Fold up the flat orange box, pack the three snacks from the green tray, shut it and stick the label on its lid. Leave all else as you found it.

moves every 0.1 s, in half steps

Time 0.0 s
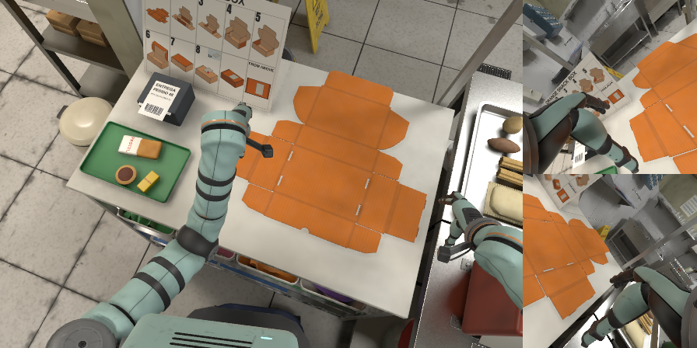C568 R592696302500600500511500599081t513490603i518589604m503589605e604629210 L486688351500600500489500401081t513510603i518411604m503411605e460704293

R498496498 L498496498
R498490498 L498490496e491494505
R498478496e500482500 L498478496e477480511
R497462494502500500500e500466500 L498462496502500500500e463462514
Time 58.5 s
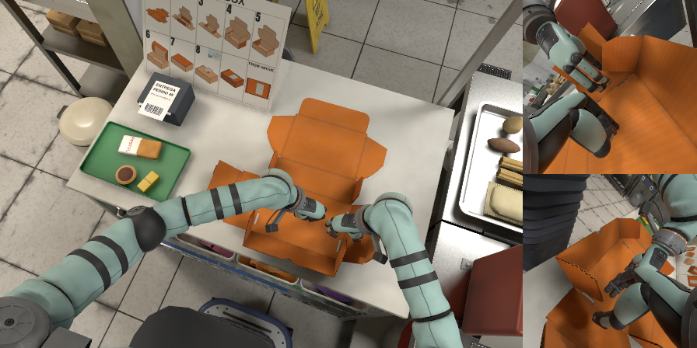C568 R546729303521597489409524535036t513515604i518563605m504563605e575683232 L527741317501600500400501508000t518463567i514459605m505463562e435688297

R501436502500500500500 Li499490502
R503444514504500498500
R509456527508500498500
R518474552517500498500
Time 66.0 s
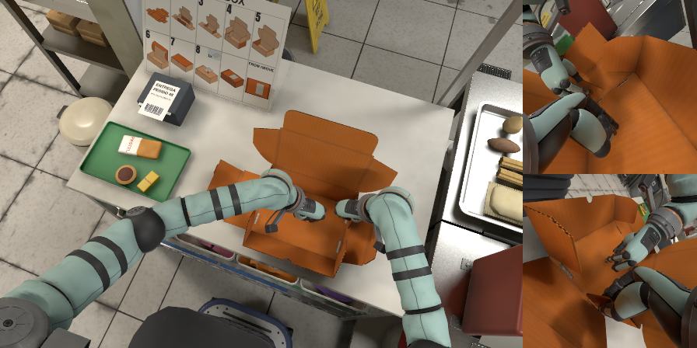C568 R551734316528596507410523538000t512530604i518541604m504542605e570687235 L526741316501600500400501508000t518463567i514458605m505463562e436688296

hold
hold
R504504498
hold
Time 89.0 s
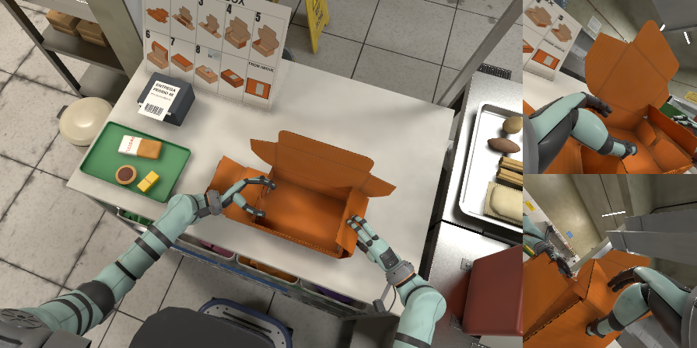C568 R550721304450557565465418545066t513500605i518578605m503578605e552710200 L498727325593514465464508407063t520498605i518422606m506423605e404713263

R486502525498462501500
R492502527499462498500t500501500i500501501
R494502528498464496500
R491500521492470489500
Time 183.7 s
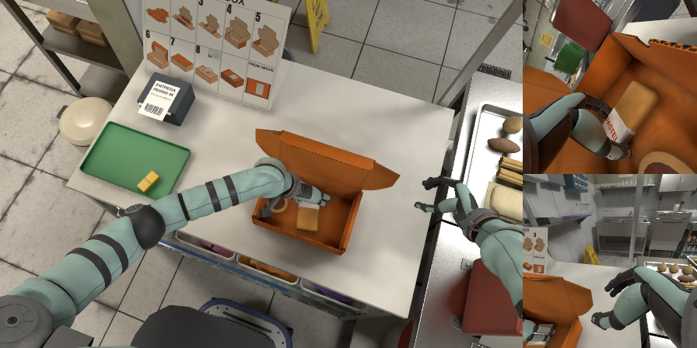C568 R579687315437572529549508587040t513513604i518565606m503565606e597633211 L526740329509598518402505518062t513497605i518423606m504423606e434688297

Lt500503500
hold
L497492499
L497482499
L496466497
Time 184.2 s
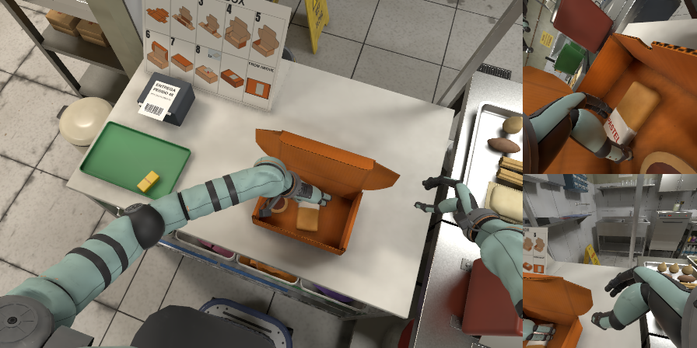C568 R579687315437572529549508587040t513513604i518565606m503565606e597633211 L526739329509598518402505518063t513499605i518423606m504423606e434687298

L495446494
L491428482
L486414464
L466420470498506501500
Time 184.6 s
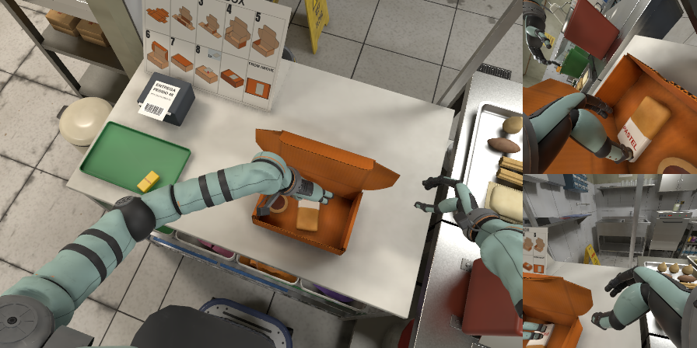C568 R579687315437572529549508587040t513513604i518565606m503565606e597633211 L525724325509598518402506518063t513499605i518423606m504423606e429685301

L436442495495516503500
L414464518490524503500
L400476529487530505500
L397480536488532506500
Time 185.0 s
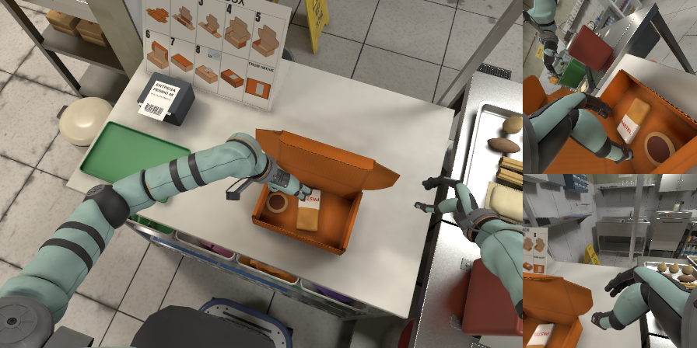C568 R579687315437572529549508587040t513513604i518565606m503565606e597633211 L508715327509599512406505533063t513499605i518423606m504423606e415682307

L397482536488532506500
L397482536488532506500
L397482536488532506500
L398486533489528506500
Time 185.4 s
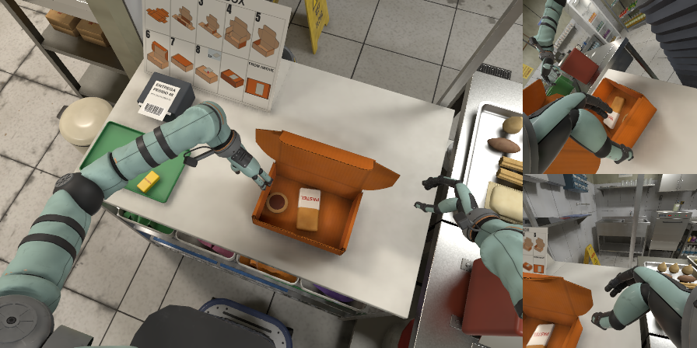C568 R579687315437572529549508587040t513513604i518565606m503565606e597633210 L489712334507600503414504552063t513499605i518423606m504423606e404676311

L398496526491520505500
L398508517495512503500e451498492
L399516510
L400522507498502501500
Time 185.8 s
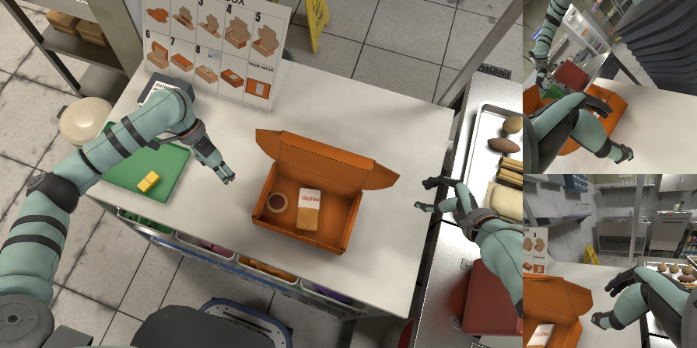C568 R579687315437572529549508587040t513513604i518565606m503565606e597633210 L464713339505600498422505562063t513499605i518423606m504423606e392674309

L402524506
L402524506
L403522505
L403522505
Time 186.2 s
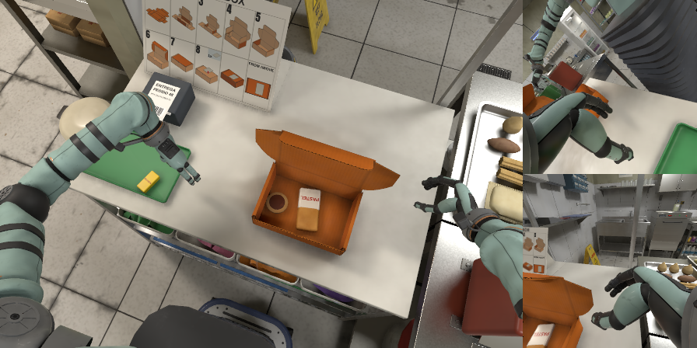C568 R579687315437572529549508587040t513513604i518565606m503565606e597633211 L443719340505600497422506562063t513499605i518423606m504423606e378675303

L403524505
L403522505
L403522505
L428516504
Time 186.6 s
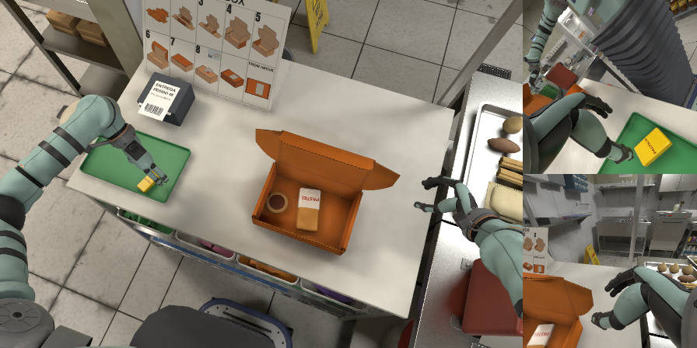C568 R579687315437572529549508587040t513513604i518565606m503565606e597633211 L422724342505600497422506562063t513499605i518423606m504423606e368673298

L466506500
hold
hold
hold
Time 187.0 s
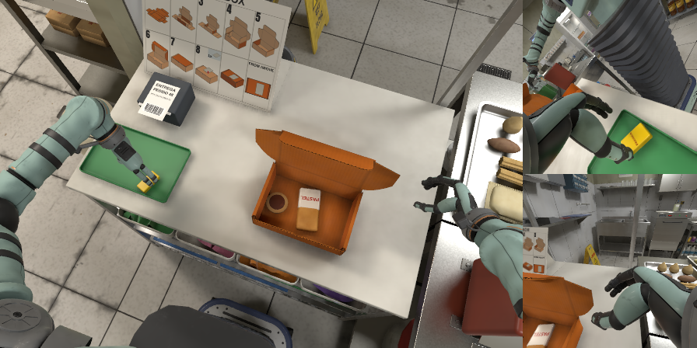C568 R579687315437572529549508587040t513513604i518565606m503565606e597633211 L417725342504600497422505562063t513499605i518423606m504423606e367673297

L495516498t500495500i500504500m500505500
L487532498
L487536496t500495500i500504500m500505500
L489534497t500495500i500504500m500505500
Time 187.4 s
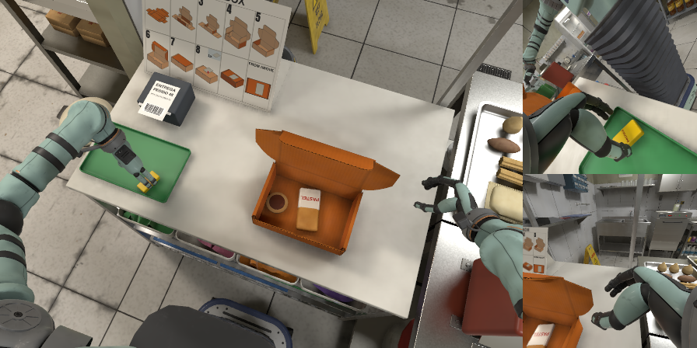C568 R579687315437572529549508587040t513513604i518565606m503565606e597633211 L416731342504600497422506562055t513494605i518427606m504428606e368676296

L495530498i500504500
L499526498t499500500i500499500m500501500
L501526497t500496500i500502500m500502500
L499524498t500499500m500500499
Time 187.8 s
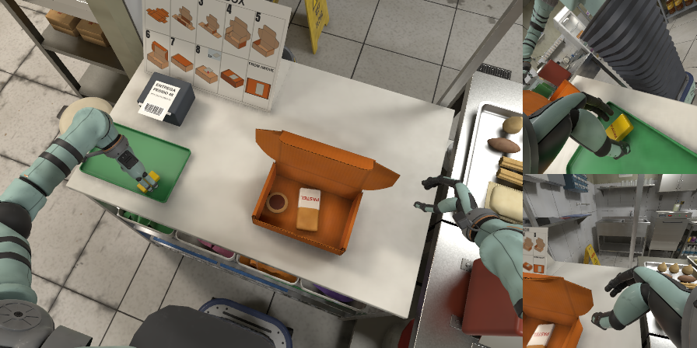C568 R579687315437572529549508587040t513513604i518565606m503565606e597633211 L415738342504600496422506562049t513491605i518429606m504431606e371679295

L499514498t500496500m500502500
Lt499500500m500499500
Lt499500500
Lm500499500
Lt500498500i500503500m500503500
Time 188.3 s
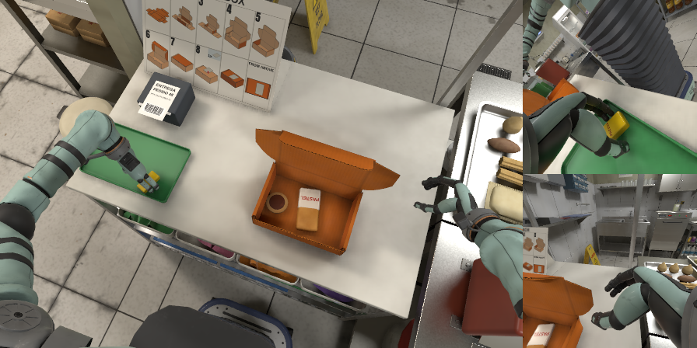C568 R579687315437572529549508587040t513513604i518565606m503565606e597633211 L415740342504600497422505562046t513490605i518431606m504431605e371680295

Lt500495500i500505500m500505500
Li500505500m500505500
Li500505500m500505500
Lt500495500i500506500m500505500
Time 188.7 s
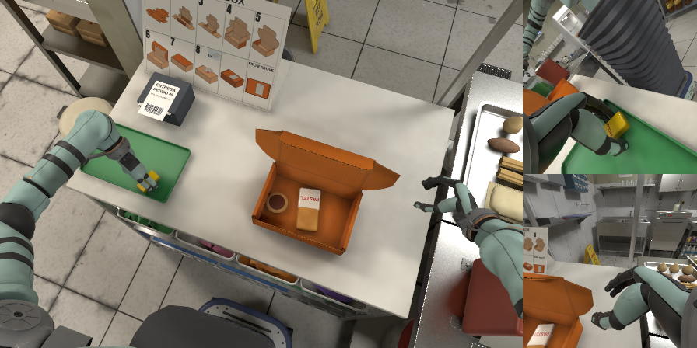C568 R579687315437572529549508587040t513513604i518565606m503565606e597633211 L415740342504600497422505562037t513487605i518437606m504437605e371680295

Li500506500m500505500
Lt500495500i500506500m500505500
Lt500495500i500506500m500505500
Lt500495500i500506500m500505500
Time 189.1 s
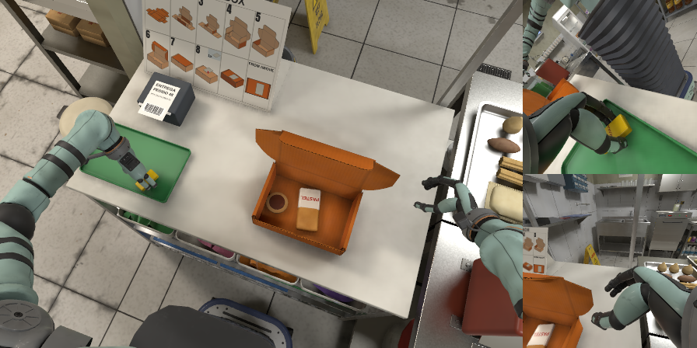C568 R579687315437572529549508587040t513513604i518565606m503565606e597633211 L415740342504600497422505562028t513484605i518444606m504443606e371680295

Lt500499500i500502500m500505500
Lt500495499i500503499m500501499
Lt500489498i500506498m500502499
Lt501484497i500509497m500503498
Lm500504498
